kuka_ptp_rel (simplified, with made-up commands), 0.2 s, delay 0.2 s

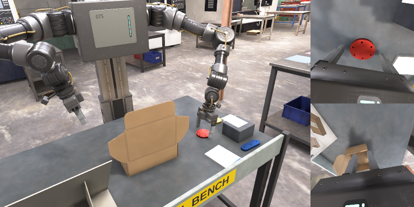R joints 87 52 -104 130 -64 -8 74, 389 -247 253, 0 26 -97, -100 -1 0, 30. L joints 66 47 -117 89 -38 -8 39, 430 342 25, 0 -18 -98, 100 1 0, 102. Torso joints 915. Base. Camera 1191 -257 680, -82 35 -45, 41 91 -5

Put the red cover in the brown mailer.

R: PTP_REL {A1 0.03, A2 0.06, A3 0.00, A4 0.18, A5 -0.02, A6 -0.07, A7 0.11}
L: PTP_REL {A1 -0.03, A2 0.03, A3 0.00, A4 0.12, A5 0.04, A6 -0.13, A7 0.03}
